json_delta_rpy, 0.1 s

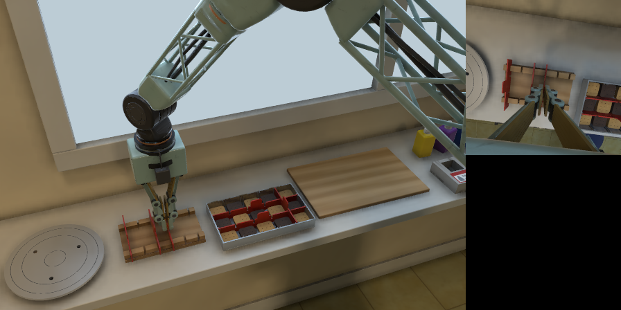R 696 550 51, 0 0 -100, -1 -100 0, 2. Camera -145 655 873, 76 -26 -60, -33 -94 -1

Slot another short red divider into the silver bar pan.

{"arm": {"position": {"x": 0.0, "y": 0.0, "z": 5.5}, "grip": 0.00}}
